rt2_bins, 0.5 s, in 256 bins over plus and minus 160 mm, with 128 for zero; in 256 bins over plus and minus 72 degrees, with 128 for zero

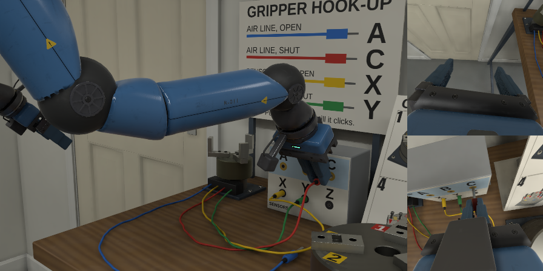R 671 -415 968, 61 -5 -79, -8 -100 0, 12. L 517 211 987, 73 -8 -68, -18 -98 -8, 94. Base. Camera -96 -754 1209, 76 62 -20, 63 -78 -1

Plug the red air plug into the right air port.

0 138 127 128 128 128 128 254 128 128 128 128 128 128 0 128 128 128
